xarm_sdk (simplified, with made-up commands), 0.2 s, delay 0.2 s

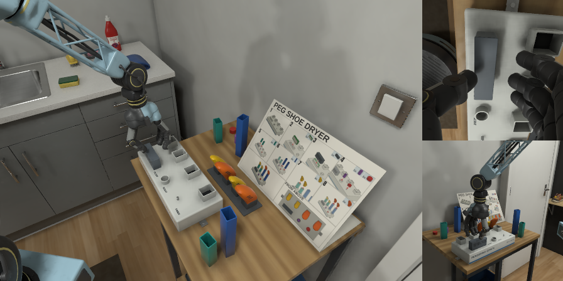R 640 -95 140, 3 -6 -100, 66 -75 6, 40, tips 0 -32 176, 30 38 182, 0 31 178, -30 39 182. Base. Camera -33 -449 753, 75 15 -64, 17 -99 -3
arm.set_servo_cartesian([640.2, -95.3, 140.3, 176.3, 0.9, 41.6])
arm.set_gripper_position(222)
arm.move_thumb(0.0, -32.3, 175.6)
arm.move_index(30.3, 38.3, 182.2)
arm.move_middle(0.0, 30.8, 178.0)
arm.move_ring(-30.3, 38.5, 181.8)
base.move(0.0, 0.0, 0.0)

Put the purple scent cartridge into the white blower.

arm.set_servo_cartesian([696.0, -162.0, 164.9, 176.9, 4.6, 47.3])
arm.set_gripper_position(224)
arm.move_thumb(0.0, -32.3, 175.4)
arm.move_index(30.3, 30.7, 177.7)
arm.move_middle(0.0, 31.6, 178.1)
arm.move_ring(-30.3, 31.1, 178.9)
base.move(0.0, 0.1, 0.0)
